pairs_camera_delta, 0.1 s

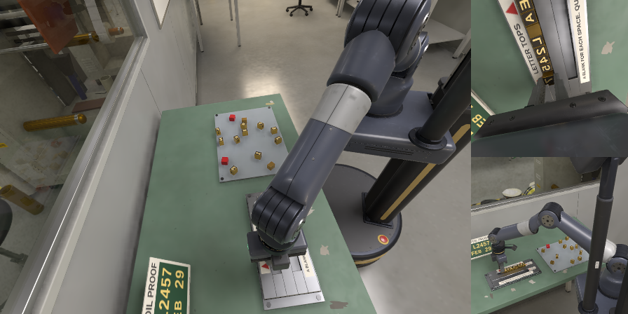R 92 237 517, 11 66 75, 99 -15 -1, 20. Base. Camera 594, -10 -65 -75

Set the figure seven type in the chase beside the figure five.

position x=+1 y=+5 z=+6 grip=-20 | base forward=+0 left=+0 turn_left=+0.0
